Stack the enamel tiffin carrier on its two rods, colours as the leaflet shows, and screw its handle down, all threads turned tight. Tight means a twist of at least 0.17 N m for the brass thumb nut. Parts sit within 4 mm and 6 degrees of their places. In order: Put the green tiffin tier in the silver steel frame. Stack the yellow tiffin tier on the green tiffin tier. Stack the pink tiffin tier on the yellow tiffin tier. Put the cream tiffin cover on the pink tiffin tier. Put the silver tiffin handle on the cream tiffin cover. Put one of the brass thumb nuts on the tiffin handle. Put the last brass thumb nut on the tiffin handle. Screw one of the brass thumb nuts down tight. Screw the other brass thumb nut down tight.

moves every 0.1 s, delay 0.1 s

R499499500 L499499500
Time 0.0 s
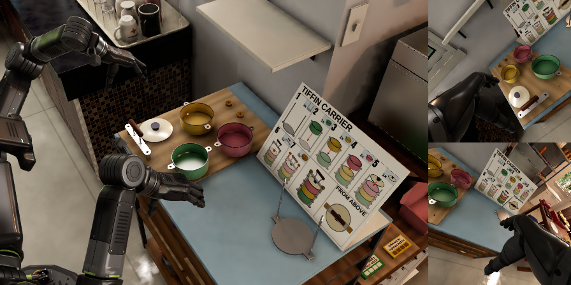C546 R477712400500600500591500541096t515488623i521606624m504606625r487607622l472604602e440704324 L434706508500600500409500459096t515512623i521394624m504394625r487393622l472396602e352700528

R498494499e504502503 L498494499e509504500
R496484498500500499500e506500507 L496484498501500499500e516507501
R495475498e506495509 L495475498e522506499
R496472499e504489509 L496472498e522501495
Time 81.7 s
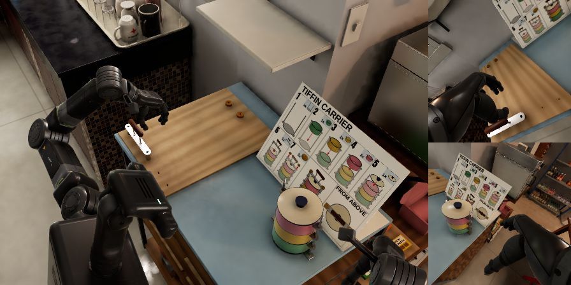C546 R579706358478596519567500575096t515488623i521606624m504606625r487607622l472604602e543711280 L451731491500600500416500446040t515480624i524425625m506425626r490460566l478461559e372737473

L464513524e483518483
L474509517
L486504509
L494500503
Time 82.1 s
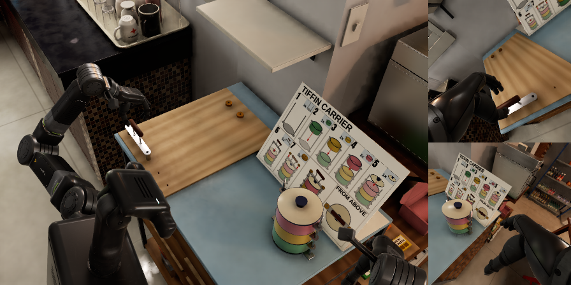C546 R579706358478596519567500575096t515488623i521606624m504606625r487607622l472604602e543712281 L438736500500600500416500446040t515480624i524425625m506425626r490460566l478461559e366743468

hold
hold
hold
hold
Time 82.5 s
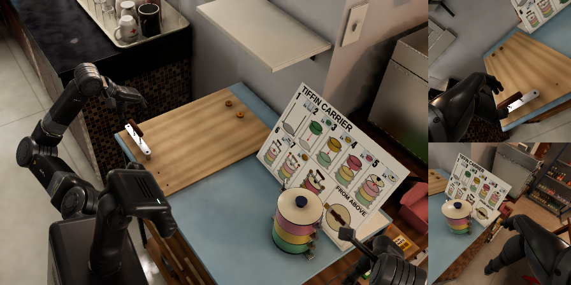C546 R579706358478596520567500575096t515488623i521606624m504606625r487607622l472604602e543711280 L437736501500600500416500446040t515480624i524425625m506425626r490460566l478461559e366743468

hold
L501499498
L501498497
hold
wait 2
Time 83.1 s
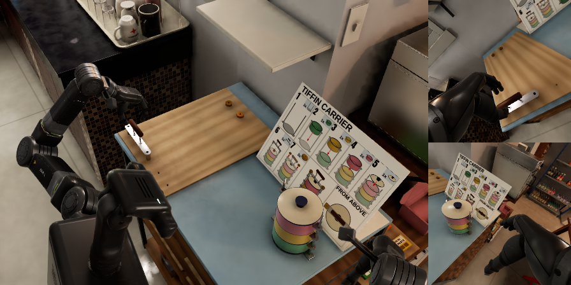C546 R579706358478596520567500575096t515488623i521606624m504606625r487607622l472604602e543712280 L437736500500600500416500446040t515480624i524425625m506425626r490460566l478461559e366742468

L500506499
L500512498
L499516498
L499515498
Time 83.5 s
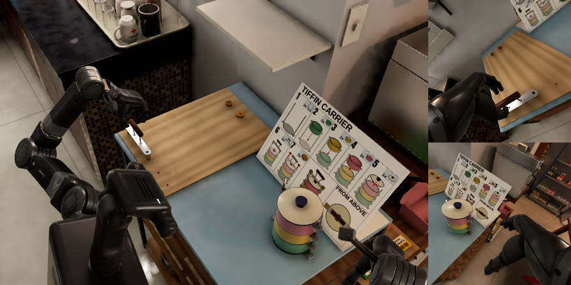C546 R579706358478596520567500575096t515488623i521606624m504606625r487607622l472604602e543712280 L438740500500600500416500446040t515480624i524425625m506425626r490460566l478461559e364744466

L499513499
L500510499
L500505499
hold
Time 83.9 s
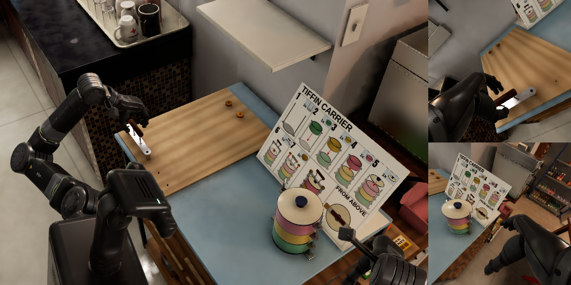C546 R579706358478596520567500575096t515488623i521606624m504606625r487607622l472604602e543712280 L438745500500600500416500446040t515480624i524425625m506425626r490460566l478461559e362746463

hold
Lt500498500i500503500m500503500
Lt500495500i500505500m500506500
Li500505500
Lt500496500i500505500m500506500
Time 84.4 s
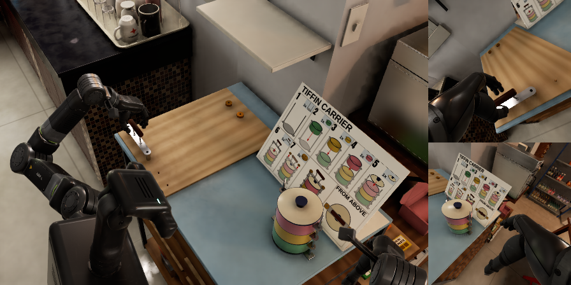C546 R579706358478596520567500575096t515488623i521606624m504606625r487607622l472604602e543712280 L438745500500600500416500446032t515477624i524430625m506430626r490460566l478461559e362746463

Lt500497500i500505500m500506500
Lt500497500i500505500m500506500
Lt500497500i500505500m500506500
Lt500497500i500505500m500506500
